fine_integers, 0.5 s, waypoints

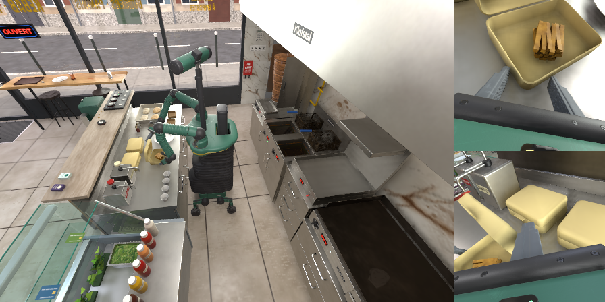R 629 -90 163, 55 71 -45, 79 -61 1, 0. L 462 93 28, 52 -48 -71, -67 -74 1, 69. Base. Camera -65 1440 1435, -6 -72 -69, -100 8 0
62871,-8988,16270,-20976,-10356,-13022,0,46160,9345,2781,24917,-9594,10264,6914,0,0,0

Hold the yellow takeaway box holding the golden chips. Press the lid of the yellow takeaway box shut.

57627,-8115,16168,-21922,-9933,-12541,0,46169,9282,2778,24921,-9598,10259,6906,-11,-3,0
